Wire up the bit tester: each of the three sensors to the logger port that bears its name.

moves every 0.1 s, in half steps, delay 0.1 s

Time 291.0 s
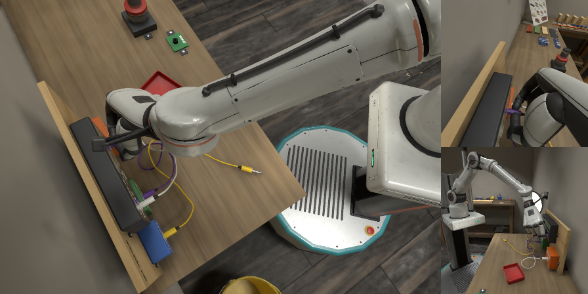C570 R456650302463589473460511591000t521552654i526579657m509564589r485561579l469560572e586541307

R487498492500504500500
R487498492
R485498494
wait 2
R494498499500494500500
R504498505500490500500
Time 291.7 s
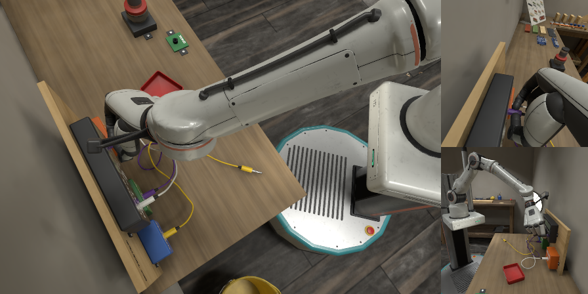C570 R455650302463589474461511592000t520552654i526579657m509564589r485561579l469560572e586542307

R504500505500492500500
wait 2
Rt505520490i504481489
Rt501507497i501493497
Rt500499500i500501500
Rt500499500
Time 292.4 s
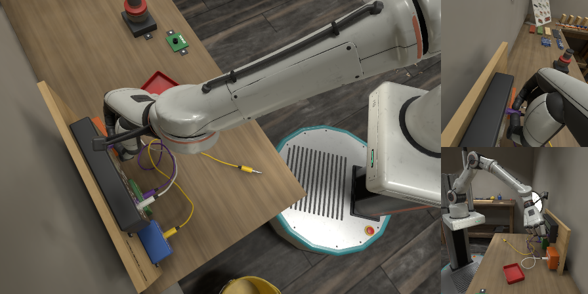C570 R456650302464589472457511590000t521550655i526579657m509564589r485561579l469560572e587541308

Rt500498500i500502500
R504498502t501498500i500502500
R512486506t501495500i499507500m500499503r500499502l500499502
R518472511t502490500i498513499m500499508
R525466516t502493500i499510500m500497510r500497508l501497507
R526476515t502497500i500504500m500499510r500498505l502496506
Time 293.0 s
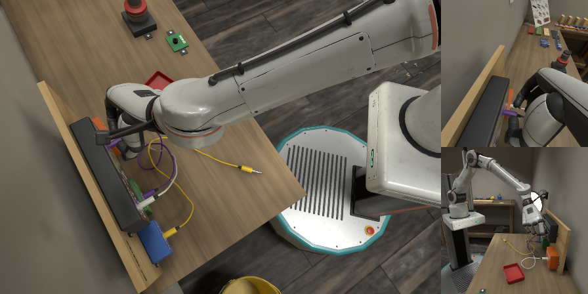C570 R459645304464589472457511590014t523541655i524592656m509562596r486560583l468558575e590537309

R518488511t501501500m499500508r500498509l501498507
Ri500499500r500499507l501499505
R501498502m500500503r500499506l500501504
Rl501500503
R504496502
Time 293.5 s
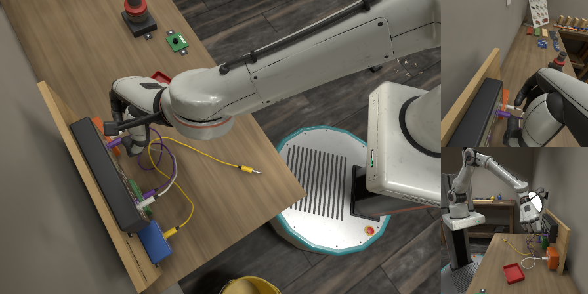C570 R461644305464589472457511590013t524542655i525591657m509561605r486557593l469556584e592536310

R519496508503492500500t501502499i500497499m500501500r500500499l501500500
R535496513504484499500t501501500i500499500m500501501r500500501l501500500
R541498514506476501500t501503499i501496499m500500499r500500499l500500499
R540502510507468500500t500500501i500500501m500500501r500500501l500500501
R538506507507464500500i499500500
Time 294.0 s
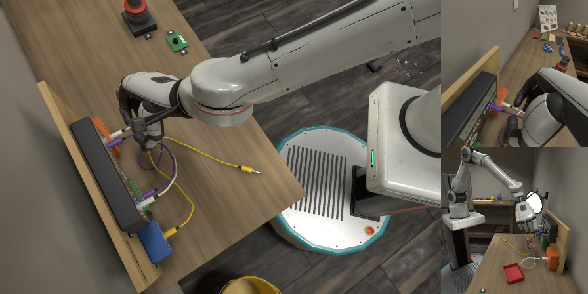C570 R468644307469591470442507581010t525544654i525589656m509562605r486557593l470555584e599531313

R538508504508462501500i499501500
R540512503508464501500
R540514503507464502500
R540514500508462504500
R540514500506464505500
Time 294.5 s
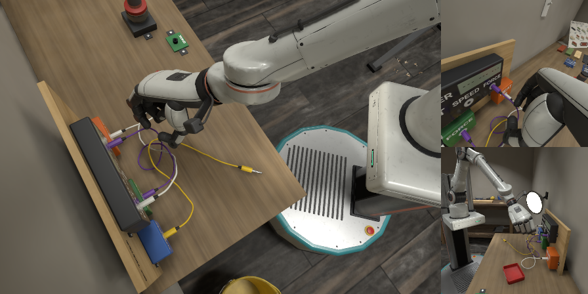C570 R479648308479593469417499555011t524543655i525590657m509562606r486557594l470555585e605527317

R542516499505466504500
R540518497505468504500
R543518497504468505500
R546522498503466508500
R546524498502464506500
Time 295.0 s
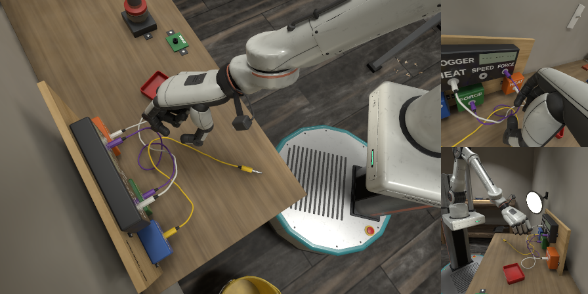C570 R489652307484593468404493529011t524543655i525590657m509562606r486557594l470555585e608525320

R548524497497462502500
R549524495494462499500
R548526497494464499500
R545524496493462498500
R542524496494462495500
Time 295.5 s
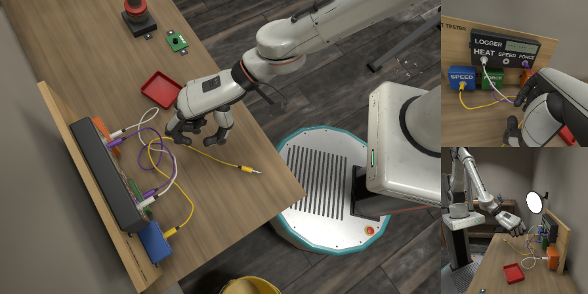C570 R503659306496592462401491490011t524543655i525590657m509562606r486557594l470555585e605527327

R538524497494464495500
R536522498494464495500
R534520499496462495500
R532518496496462495500
R529518495496462495500
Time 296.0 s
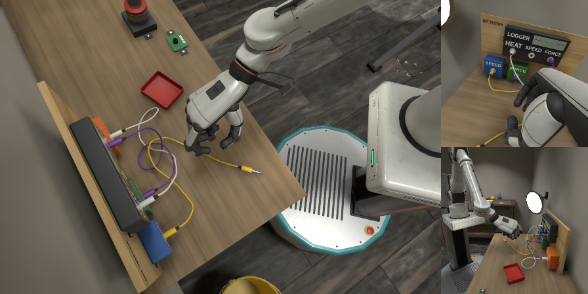C570 R514665304513591460411494456011t524543655i525590657m509562606r486557594l470555585e598532332

R526518495499464496500
R524518495499464496500
R522516493499462496500
R521516494500462497500
R521516491502462499500
